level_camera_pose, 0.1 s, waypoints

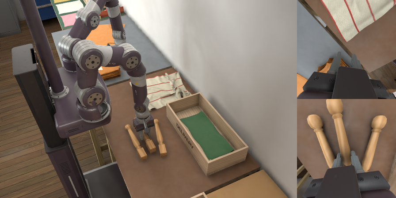R -85 1091 951, 0 100 1, 92 0 39, 29. L -211 993 1444, 3 100 0, -46 1 -89, 34. Base. Camera 1923, -4 66 75, 100 6 0
R479773488500600501592500539029 L447748611503600500454501411034 B500500500

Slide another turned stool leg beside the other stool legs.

R479774485500600500592500539020 L447748611503600500455501411034
